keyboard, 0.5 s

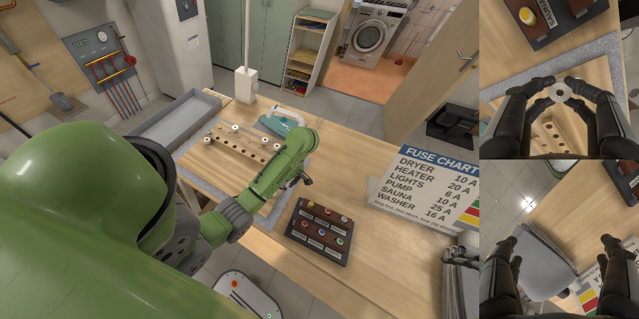R 591 563 23, 0 100 1, -29 -1 96, 126, tips 18 -74 147, 18 74 147, -18 74 147, -18 -74 147. L 182 661 381, -1 100 0, -85 -1 -53, 12, tips 19 15 145, 18 -13 146, -18 -12 145, -18 14 145. Base. Head 37 53. Camera 767, 0 80 60, 100 0 0

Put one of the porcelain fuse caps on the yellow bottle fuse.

R> d1 L> d90 f5 s53 q18 x12 thumb -1 -2 0 index 0 1 0 middle 0 1 -1 ring 0 -1 0
